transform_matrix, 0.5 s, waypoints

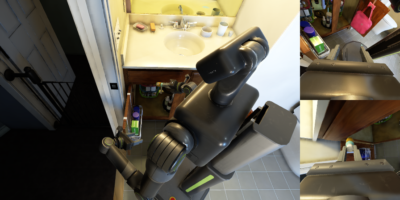R 420 -241 811, 85 1 -53, -47 -45 -76, 21. L 318 149 730, -23 -81 -54, -95 8 29, 65. Camera 21 408 1664, 37 -46 -81, -74 -67 4
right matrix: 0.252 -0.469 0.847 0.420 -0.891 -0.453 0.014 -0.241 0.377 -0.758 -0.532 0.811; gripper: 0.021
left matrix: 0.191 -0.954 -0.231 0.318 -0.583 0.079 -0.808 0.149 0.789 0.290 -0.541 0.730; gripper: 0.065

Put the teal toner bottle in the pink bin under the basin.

right matrix: 0.249 -0.469 0.847 0.421 -0.891 -0.453 0.011 -0.241 0.379 -0.758 -0.531 0.703; gripper: 0.015
left matrix: 0.191 -0.954 -0.230 0.317 -0.583 0.078 -0.808 0.149 0.789 0.289 -0.542 0.621
